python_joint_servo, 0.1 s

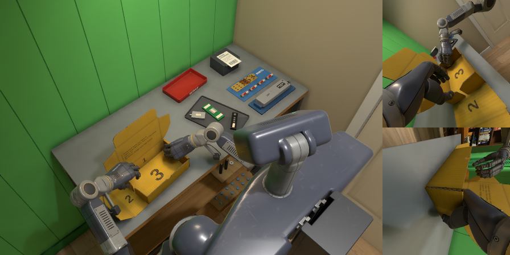R joints 29 19 -41 96 43 -64 -96, 541 -70 22, 71 1 -71, -5 100 -3, 5, tips 12 38 123, 21 57 124, 4 59 124, -12 58 122, -27 58 110. L joints 49 43 -48 85 86 -90 -74, 497 161 98, 20 -30 -93, -3 95 -31, 31, tips 15 -24 124, 21 -70 126, 4 -70 125, -12 -71 122, -28 -72 109. Torso joints 551. Base. Camera -107 391 1147, 48 -42 -77, -67 -74 -1
right.servo_j([0.513, 0.324, -0.723, 1.682, 0.752, -1.119, -1.671])
right.gripper.move(0.005)
right.move_thumb(0.012, 0.038, 0.123)
right.move_index(0.021, 0.057, 0.124)
right.move_middle(0.004, 0.059, 0.124)
right.move_ring(-0.012, 0.058, 0.122)
right.move_little(-0.027, 0.058, 0.110)
left.servo_j([0.847, 0.757, -0.834, 1.487, 1.506, -1.566, -1.290])
left.gripper.move(0.031)
left.move_thumb(0.015, -0.024, 0.124)
left.move_index(0.021, -0.070, 0.126)
left.move_middle(0.004, -0.070, 0.125)
left.move_ring(-0.012, -0.071, 0.122)
left.move_little(-0.028, -0.072, 0.109)
torso.move(0.551)
base.move(0.000, 0.000, 0.000)

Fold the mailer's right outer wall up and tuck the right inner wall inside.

right.servo_j([0.512, 0.324, -0.723, 1.671, 0.755, -1.117, -1.672])
right.gripper.move(0.000)
right.move_thumb(0.017, 0.053, 0.117)
right.move_index(0.020, 0.051, 0.122)
right.move_middle(0.004, 0.057, 0.123)
right.move_ring(-0.012, 0.056, 0.121)
left.servo_j([0.850, 0.758, -0.794, 1.391, 1.614, -1.631, -1.303])
left.gripper.move(0.038)
left.move_thumb(0.015, -0.020, 0.124)
left.move_index(0.021, -0.074, 0.126)
left.move_middle(0.004, -0.074, 0.125)
left.move_ring(-0.012, -0.074, 0.122)
left.move_little(-0.028, -0.076, 0.109)
